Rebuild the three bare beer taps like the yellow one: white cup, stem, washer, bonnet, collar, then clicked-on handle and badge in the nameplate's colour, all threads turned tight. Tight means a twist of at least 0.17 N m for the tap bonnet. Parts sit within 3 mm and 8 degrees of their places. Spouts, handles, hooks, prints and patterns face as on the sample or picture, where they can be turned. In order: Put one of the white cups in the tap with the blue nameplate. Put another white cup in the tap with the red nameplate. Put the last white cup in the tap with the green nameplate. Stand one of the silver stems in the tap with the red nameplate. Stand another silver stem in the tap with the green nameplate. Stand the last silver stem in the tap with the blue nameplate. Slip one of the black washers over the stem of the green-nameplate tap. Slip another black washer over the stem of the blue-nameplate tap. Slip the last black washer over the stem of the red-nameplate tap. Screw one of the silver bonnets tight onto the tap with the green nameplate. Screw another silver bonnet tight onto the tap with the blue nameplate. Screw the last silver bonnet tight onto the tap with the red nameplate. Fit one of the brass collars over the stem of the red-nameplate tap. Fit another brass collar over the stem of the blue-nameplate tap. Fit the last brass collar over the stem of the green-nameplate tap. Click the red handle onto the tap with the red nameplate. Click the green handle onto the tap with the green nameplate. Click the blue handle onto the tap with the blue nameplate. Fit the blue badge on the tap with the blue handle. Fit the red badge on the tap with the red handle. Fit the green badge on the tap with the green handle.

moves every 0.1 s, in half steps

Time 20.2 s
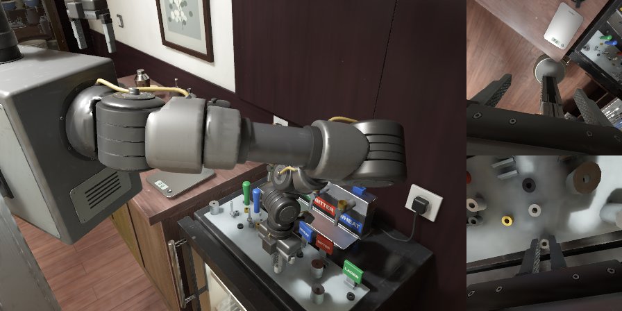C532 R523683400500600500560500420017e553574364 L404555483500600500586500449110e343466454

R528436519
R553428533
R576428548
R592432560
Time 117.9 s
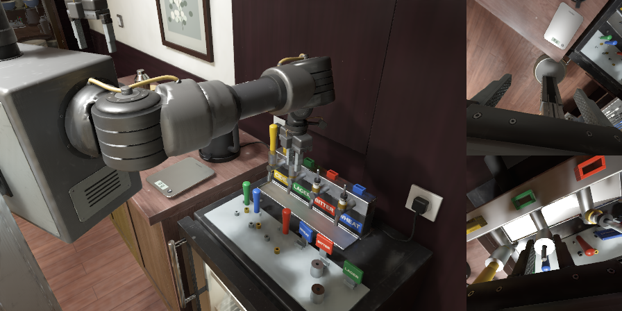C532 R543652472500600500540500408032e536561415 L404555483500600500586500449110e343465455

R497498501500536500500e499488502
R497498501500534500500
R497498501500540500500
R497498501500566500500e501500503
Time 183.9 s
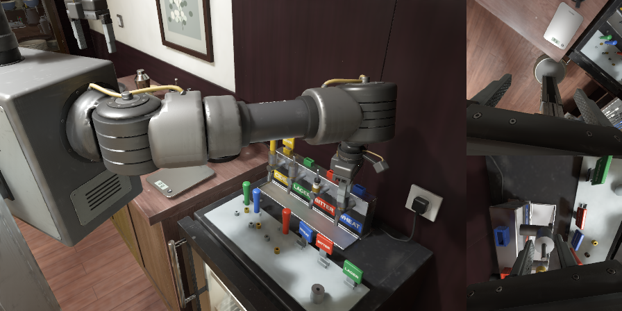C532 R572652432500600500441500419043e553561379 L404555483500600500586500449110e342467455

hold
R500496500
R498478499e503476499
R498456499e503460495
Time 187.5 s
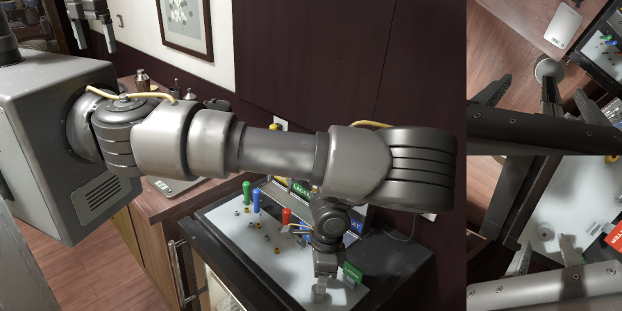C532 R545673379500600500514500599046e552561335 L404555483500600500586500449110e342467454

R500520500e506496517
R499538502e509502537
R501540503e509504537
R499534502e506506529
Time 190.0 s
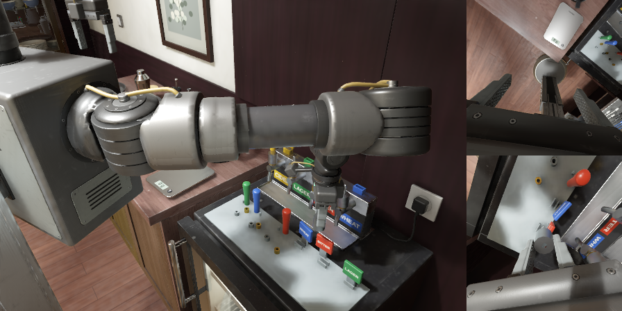C532 R551652414500600500514500599032e555555361 L404555483500600500586500449110e342467455

R518422601e490450589
R517422602e485452586
R516424604500502500500e478450591
R516428600e470444591
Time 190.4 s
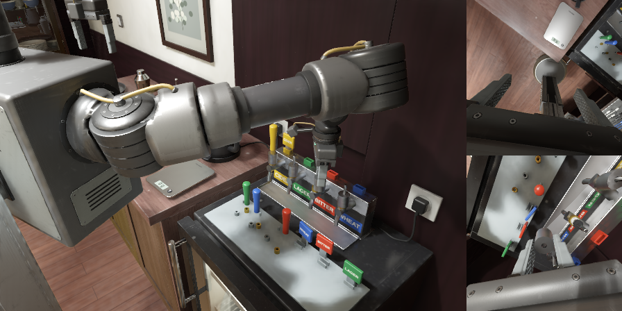C532 R554636436499600500515500599032e552544379 L404555483500600500586500449110e342467454

R516444588e469456581
R512468571
R507500543
R505524519
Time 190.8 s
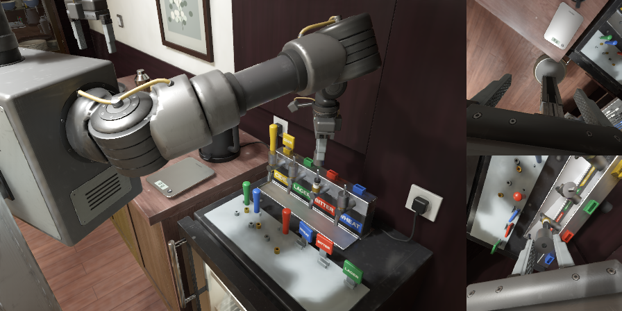C532 R557629451500600499515501599032e546539394 L404555483500600500586500449110e342467454

R503524502
R503510499
hold
hold
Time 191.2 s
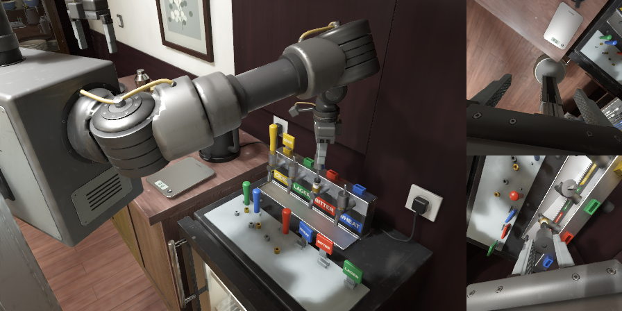C532 R558632451500600500515500599032e546541395 L404555483500600500586500449110e342467454

hold
hold
R500516500
R500534500
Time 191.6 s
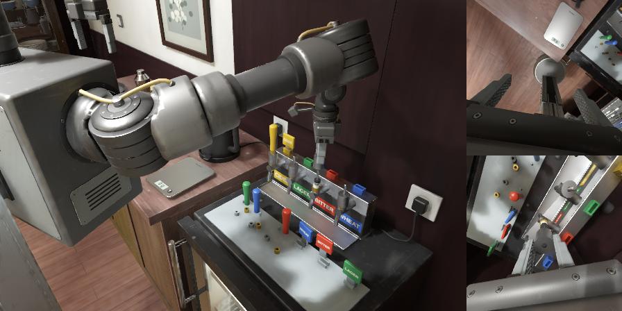C532 R557633452500600500515500599032e546542396 L404555483500600500586500449110e342467454

R498540499
R497532501
R498524499
R498514499
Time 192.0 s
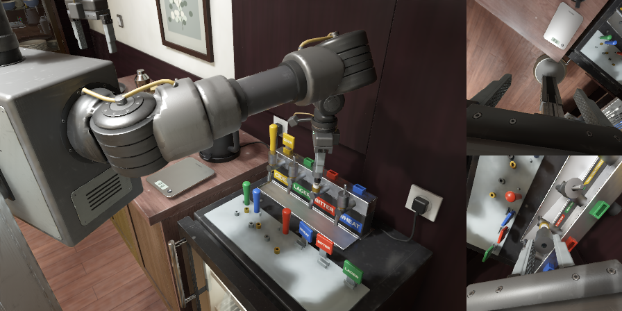C532 R557640452500600500515500599032e547546397 L404555483500600500586500449110e342467454

R500506500
R500502500
hold
hold
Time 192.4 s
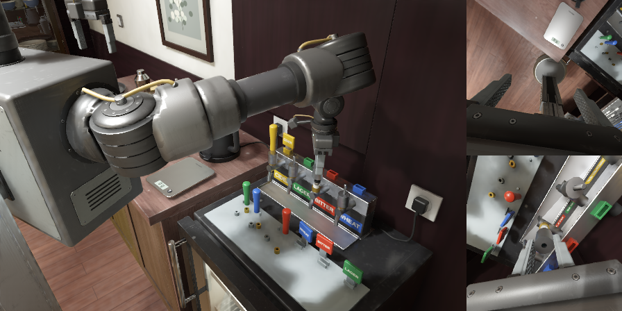C532 R557641452500600500515500599032e547547397 L404555483500600500586500449110e342467454

hold
R498502499
R498506499
R500510500
R500510500
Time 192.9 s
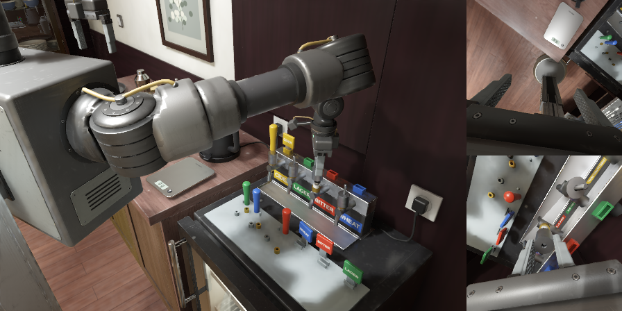C532 R557643452500600500515500599032e547547397 L404555483500600500586500449110e342467454

R500510500
R500510500
R500510500
R500510500
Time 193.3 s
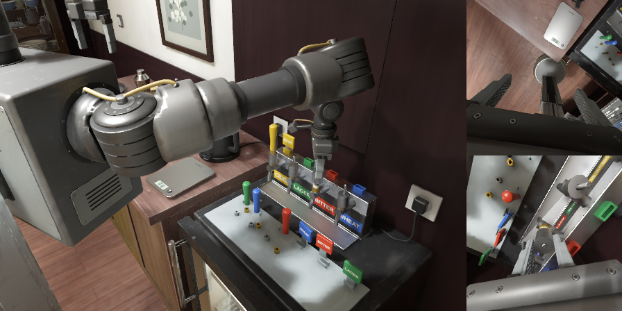C532 R557645452500600500515500599032e547549397 L404555483500600500586500449110e342467454

R500510500
R498508499
R497508501
R500510500
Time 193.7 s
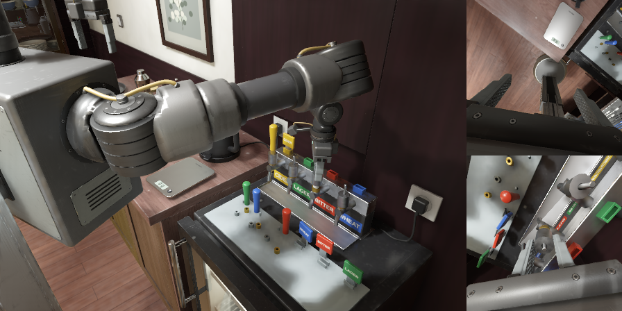C532 R557647452500600500515500599032e547550398 L404555483500600500586500449110e342467454

R500510500
R500510500
R500510500
R498510499
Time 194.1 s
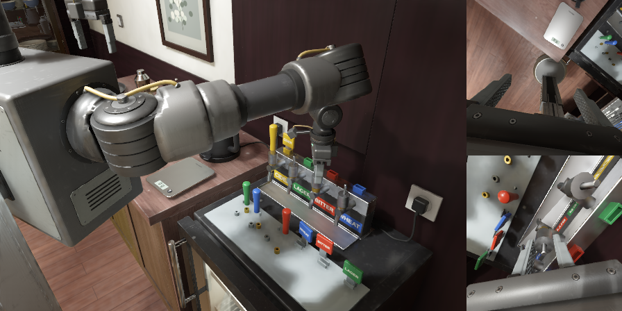C532 R557650452500600500515500599032e546552398 L404555483500600500586500449110e342467454

R498508499
R500508500
hold
hold
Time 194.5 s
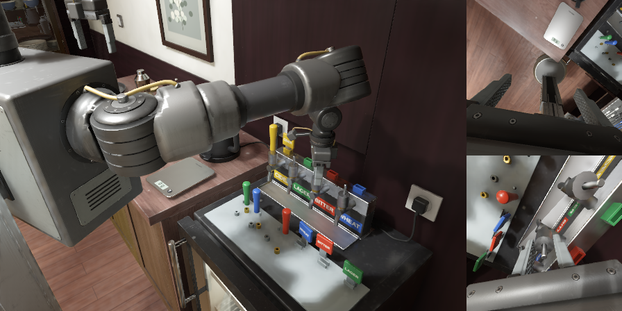C532 R557651452500600500515500599032e546553399 L404555483500600500586500449110e342467454

hold
hold
R500504500500522500500
R500502500500562500500
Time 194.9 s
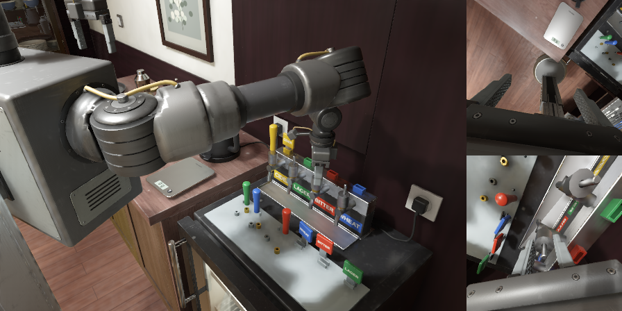C532 R557651452500600500526500597032e546553399 L404555483500600500586500449110e342467454

R500502500500592500500
R500502500500602500500
R500504500500604500500
R500502500500604500500
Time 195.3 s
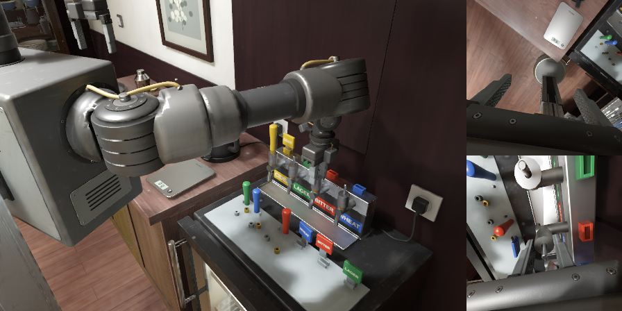C532 R557651452500600500584500554032e547557397 L404555483500600500586500449110e342467454

R500502500500604500500
R500502500500604500500
R502502501500604500500
R502502501500604500500
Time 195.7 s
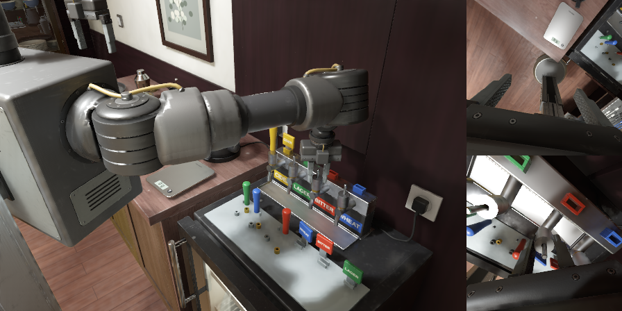C532 R557651452500600500599500484032e548561396 L404555483500600500586500449110e342467454

R502502501500604500500
R502502501500604500500
R502502501500604500500
R502502501500604500500
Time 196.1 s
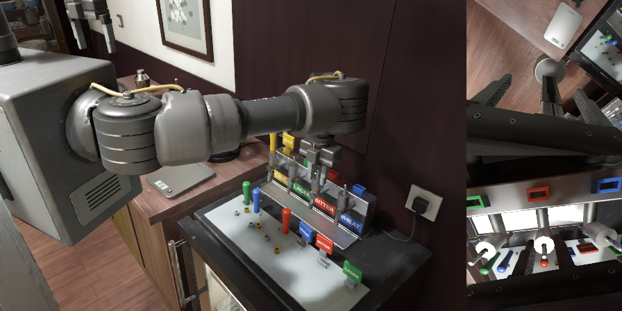C532 R557651452500600500561500421032e548565395 L404555483500600500586500449110e342467454

R502502501500604500500
R502502501500604500500
R503502499500604500500
R503502499500602500500
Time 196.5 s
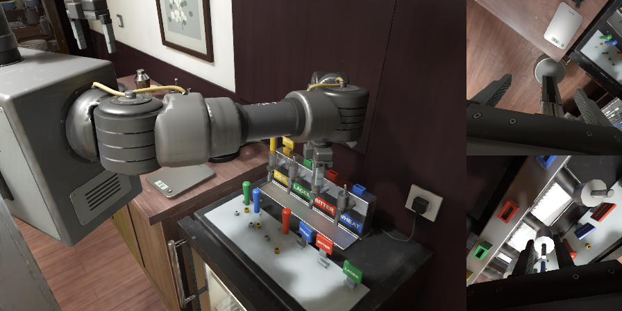C532 R557651452500600500491500400032e547568395 L404555483500600500586500449110e342467454

R503502499500602500500
R503502499502604501500
R503504499502604501500
R503502499500604500500
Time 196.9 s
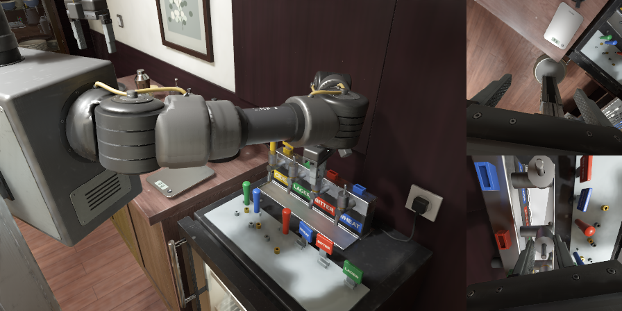C532 R557651452500600500426500433032e547571394 L404555483500600500586500449110e342467454

R503502499500604500500
R503502499500604500500
R501504498500604500500
R501502498500604500500
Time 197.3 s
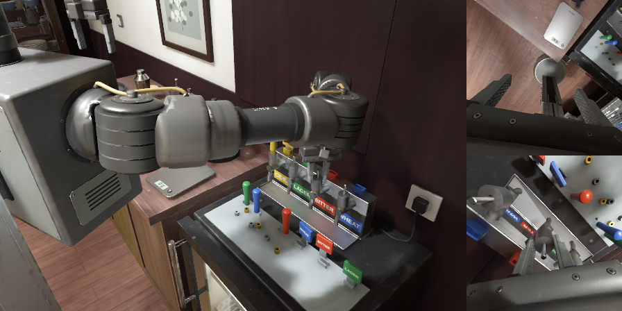C532 R557651452500600500400500501032e547571395 L404555483500600500586500449110e342467454

R501502498500602500500
R501502498500602500500
R501504498500602500500
R501502498500604500500
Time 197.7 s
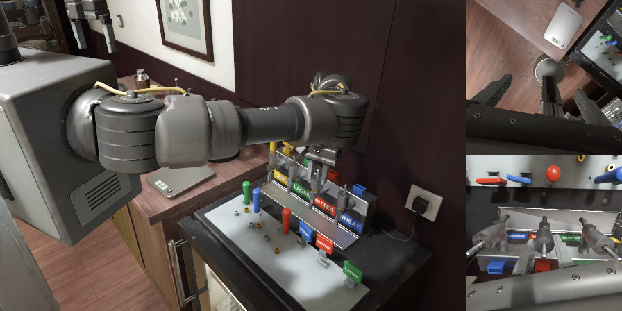C532 R557651452500600500427500568032e547571395 L404555483500600500586500449110e342467454

R501502498502602501500
R501502498502574501500
R501502498502534501500
R501502498502508501500
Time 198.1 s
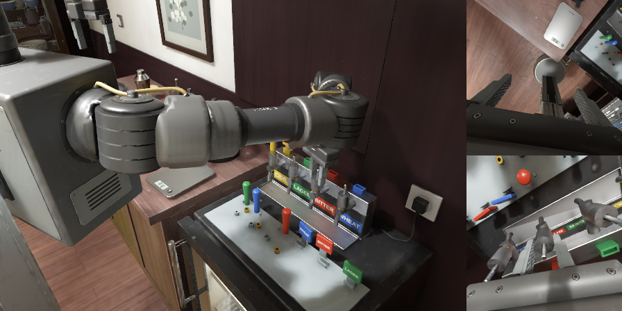C532 R557651452500600500462500593032e547571395 L404555483500600500586500449110e342467454

hold
R500504500500500500510e501490498
R500504500500498500509e501490498
Re500500500
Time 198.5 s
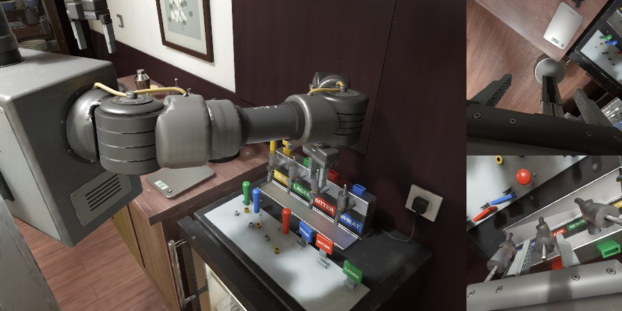C532 R557652452500600500462500593042e547570395 L404555483500600500586500449110e342467454

hold
hold
R500498500500468500500e502478497
R499498502500424500500e502450504
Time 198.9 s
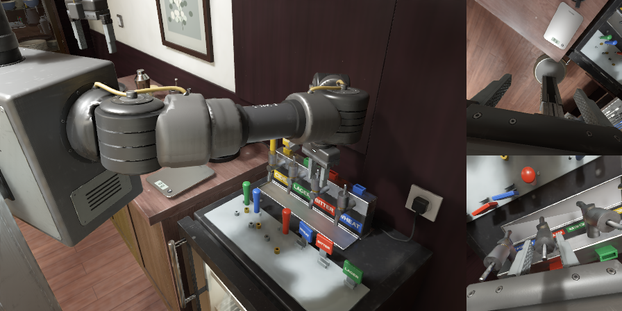C532 R557652452500600500448500585041e547569395 L404555483500600500586500449110e342467454

R500498500500398500500e501434510
R498498499500390500500
R498498499500390500500
R500500500500388500500e497478505
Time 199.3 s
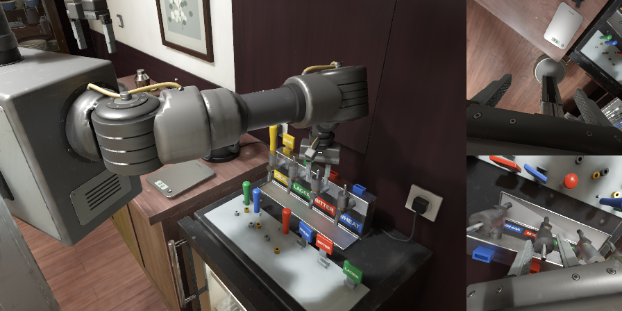C532 R557652452500600500403500523041e547560396 L404555483500600500586500449110e342467454

R501500498500388500500
R501500498500388500500
R500500500500390500500
R499498502500388500500
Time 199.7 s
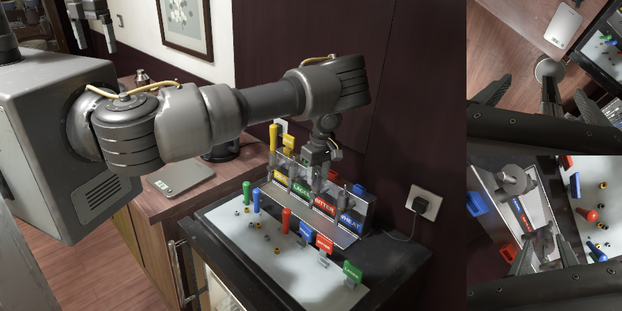C532 R557652452500600500416500446041e547556398 L404555483500600500586500449110e342467455

R499498502500388500500
R498500499500388500500
R501500498501390498500
R500500500500388500500e503494499
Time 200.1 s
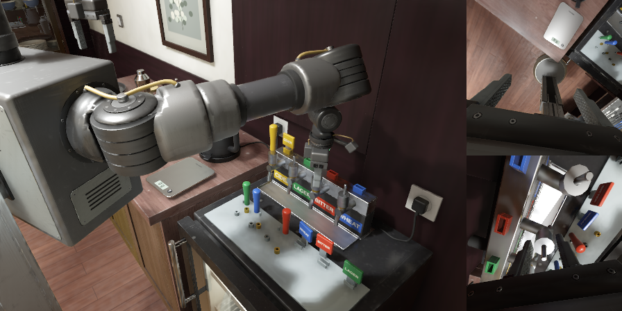C532 R557652452500600500481500402041e546552399 L404555483500600500586500449110e342467455

R500500500500388500500
R500500500500388500500e500504500
R500500500500390500500
R500500500500390500500e500502500
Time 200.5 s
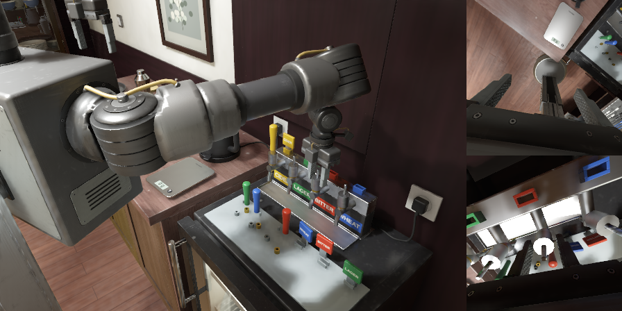C532 R557652451500600500558500418041e546552399 L404555483500600500586500449110e342467455

R500498500502390501500e504506493
R500500500502388501500
R501500498501388498500e502500497
R500500500501388498500
